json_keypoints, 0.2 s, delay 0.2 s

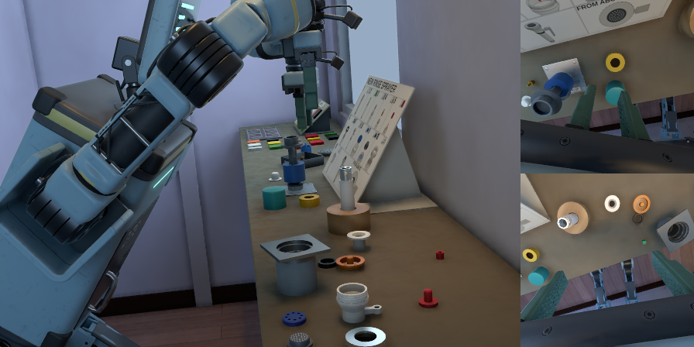R 495 -60 284, 0 0 -100, 0 -100 0, 110. L 471 243 196, -1 0 -100, -32 -95 0, 30. Base. Camera 506 -1189 412, -10 97 -22, 99 8 -10
{"right": {"points": [494.5, -60.1, 404.4, 494.6, 4.9, 284.4, 494.7, -125.1, 284.4]}, "left": {"points": [472.0, 243.2, 316.2, 463.3, 219.8, 196.3, 479.1, 267.0, 196.2]}, "base": [0.0, 0.0, 0.000]}

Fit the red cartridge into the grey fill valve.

{"right": {"points": [494.6, -60.5, 404.3, 494.7, 4.5, 284.3, 494.8, -125.5, 284.3]}, "left": {"points": [472.1, 243.1, 316.1, 463.5, 219.8, 196.1, 479.2, 266.9, 196.2]}, "base": [7.6, -17.9, -0.012]}
